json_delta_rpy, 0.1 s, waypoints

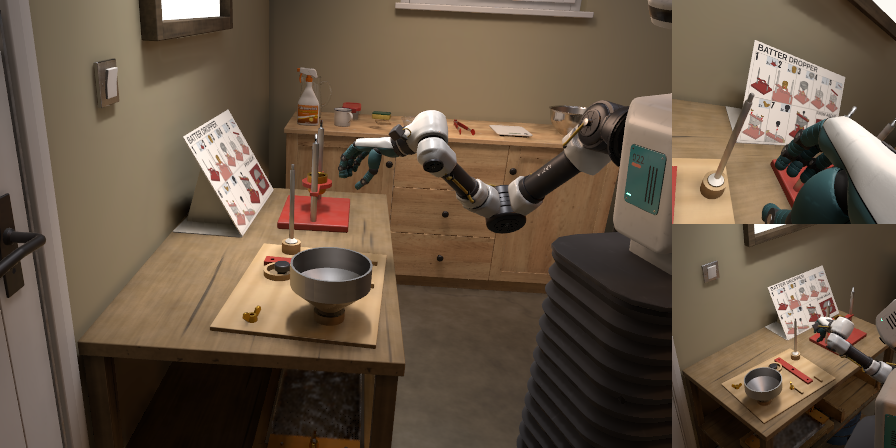R 506 -448 211, 41 -13 -90, 56 -75 36, 35, tips 15 23 124, 21 72 125, 4 73 125, -13 73 121, -28 75 109. Base. Camera 838 821 595, -21 -91 -36, -98 21 5

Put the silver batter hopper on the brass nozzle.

{"arm": {"position": {"x": 5.9, "y": 44.8, "z": -1.8}, "rotation": {"roll": -3.7, "pitch": 1.1, "yaw": 13.0}, "grip": 0.37, "thumb": {"thumb_x": -0.1, "thumb_y": -1.1, "thumb_z": 0.1}, "index": {"index_x": 0.0, "index_y": 0.4, "index_z": 0.1}, "middle": {"middle_x": 0.0, "middle_y": 0.9, "middle_z": -0.3}, "ring": {"ring_x": 0.0, "ring_y": -0.5, "ring_z": 0.0}, "little": {"little_x": 0.1, "little_y": -0.2, "little_z": 0.0}}}
